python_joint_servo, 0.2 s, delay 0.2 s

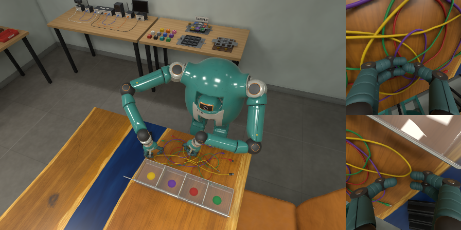R joints 71 68 -81 100 -88 63 -76, 421 -251 775, -10 17 -98, 49 -84 -20, 24, tips 0 -21 129, 12 21 131, -12 20 130. L joints 53 24 -60 108 54 -83 161, 319 -59 766, -5 -34 -94, -16 -93 34, 0, tips 0 6 128, 12 -2 130, -12 -2 129. Torso joints 468. Base. Camera 1056 182 2017, -60 -28 -75, -37 93 -4
right.servo_j([1.241, 1.187, -1.410, 1.752, -1.538, 1.091, -1.318])
right.gripper.move(0.024)
right.move_thumb(0.000, -0.021, 0.129)
right.move_index(0.012, 0.021, 0.131)
right.move_middle(-0.012, 0.020, 0.130)
left.servo_j([0.928, 0.422, -1.054, 1.890, 0.940, -1.440, 2.811])
left.gripper.move(0.000)
left.move_thumb(0.000, 0.006, 0.128)
left.move_index(0.012, -0.002, 0.130)
left.move_middle(-0.012, -0.002, 0.129)
torso.move(0.468)
base.move(0.000, 0.000, 0.000)

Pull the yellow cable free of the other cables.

right.servo_j([1.268, 1.219, -1.399, 1.838, -1.579, 1.106, -0.860])
right.gripper.move(0.017)
right.move_thumb(0.000, -0.018, 0.128)
right.move_index(0.012, 0.018, 0.130)
right.move_middle(-0.012, 0.017, 0.130)
left.servo_j([0.925, 0.420, -1.056, 1.885, 0.939, -1.433, 2.807])
left.move_thumb(0.000, 0.004, 0.127)
left.move_index(0.012, -0.001, 0.129)
left.move_middle(-0.012, 0.000, 0.128)
